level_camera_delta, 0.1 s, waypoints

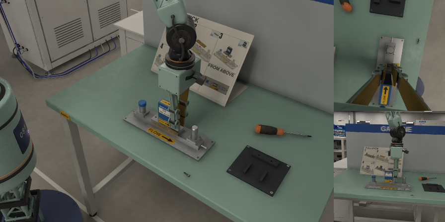R 41 732 831, 0 100 0, -61 0 -79, 20. Camera 1692, 0 63 77, 100 0 0

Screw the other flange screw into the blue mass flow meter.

R496496485501500501500
